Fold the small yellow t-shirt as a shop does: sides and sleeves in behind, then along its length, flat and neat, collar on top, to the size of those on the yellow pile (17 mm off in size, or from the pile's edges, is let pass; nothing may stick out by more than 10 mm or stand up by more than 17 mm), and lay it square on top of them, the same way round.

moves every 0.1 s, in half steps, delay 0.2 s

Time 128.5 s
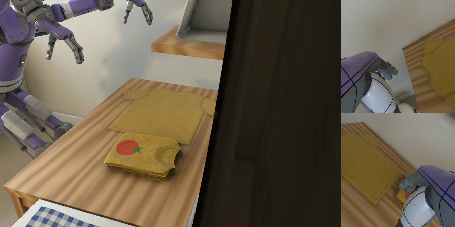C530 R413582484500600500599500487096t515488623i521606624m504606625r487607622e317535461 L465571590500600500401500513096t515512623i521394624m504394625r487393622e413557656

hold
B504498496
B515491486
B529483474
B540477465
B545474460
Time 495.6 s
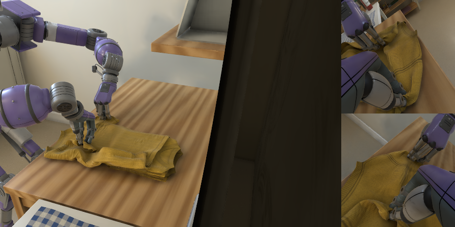C530 R430643449498600491523510597000t515539625i522553626m502550625r488547621e358600413 L438646495500600500518500598000t515461625i521448626m509448626r487453622e415593585

R501500504t501491499i504509499m501511500
R501500504t500490500i502509498m501510500r500509500
R501498502t500494500i501505499m501504500
R500496500t500499500i500501500
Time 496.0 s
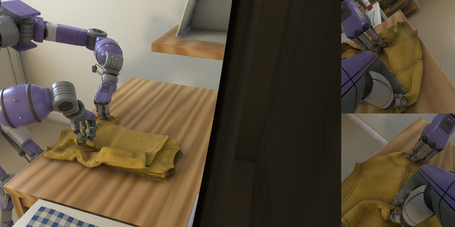C530 R430643450498600491522510597012t515534624i521561625m503561625r488559621e358600413 L438646495500600500518500598000t515461625i521448626m509448626r487453622e415593585

R500490500m500498500
R500486500i499498500
R499480498502500499500
R499478496504500501500i500499500
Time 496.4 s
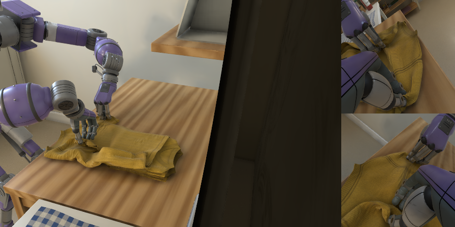C530 R430642450498600491522510597018t515531624i521563625m504563625r488563621e359599413 L438646495500600500518500598000t515461625i521448626m509448626r487453622e415593585

R499476496504500501500
R501478496504500499500
R499480496504500499500
R499486496504500499500
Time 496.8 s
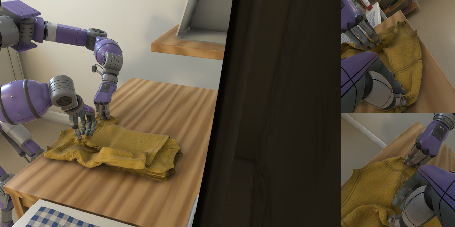C530 R430637449498600493523507597016t515531624i521562625m504562625r488563621e358597412 L438646495500600500518500598000t515461625i521448626m509448626r487453622e415593585

R499490490504500499500
R496494482
R493496473504500499500
R492498467
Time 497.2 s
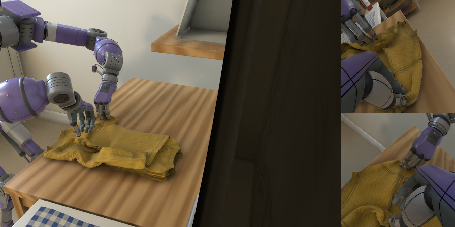C530 R430634448499600496522504597016t515531624i521562625m504562625r488563621e357597411 L438646495500600500518500598000t515461625i521448626m509448626r487453622e415593585

R490498461504500501500
R488498457e487490485
R490498457502500499500
R492498463502500499500
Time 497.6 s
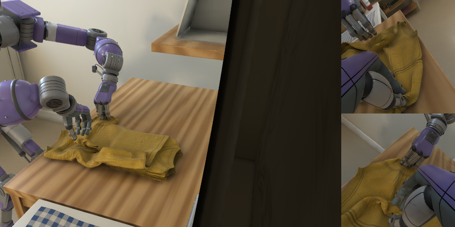C530 R428634440499600499522501597016t515531624i521562625m504562625r488563621e354596408 L438646495500600500518500598000t515461625i521448626m509448626r487453622e415593585

R493500473502500499500
R497500484
R498500492
hold
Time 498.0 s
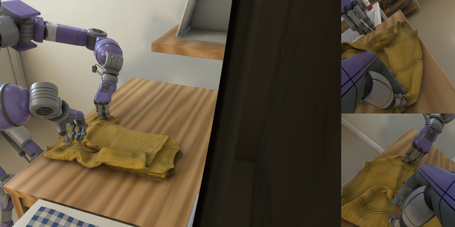C530 R426633433500600500523500597016t515531624i521562625m504562625r488563621e352596406 L438646495500600500518500598000t515461625i521448626m509448626r487453622e415593585

hold
hold
R500508500508500498500
R499516503516500497500
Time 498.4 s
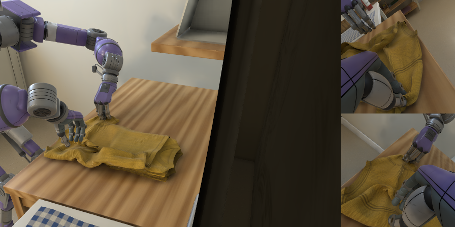C530 R426633432500600500522500597016t515531624i521562625m504562625r488563621e352595406 L438646495500600500518500598000t515461625i521448626m509448626r487453622e415593585

R495526504522500495500
R494532506527500493500
R493536504525500494500
R497530503518500496500
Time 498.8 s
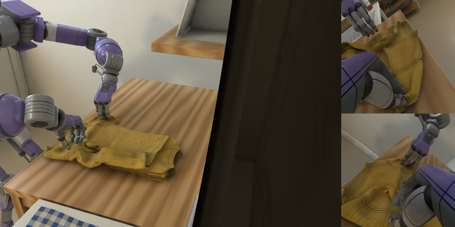C530 R425638434504599516522484596016t515531624i521562625m504562625r488563621e349601407 L438646495500600500518500598000t515461625i521448626m509448626r487453622e415593585

R499524503510500497500
R499520503504500499500
R500516500r500498500
R500514500t500504499i500498499m500499500r500495500
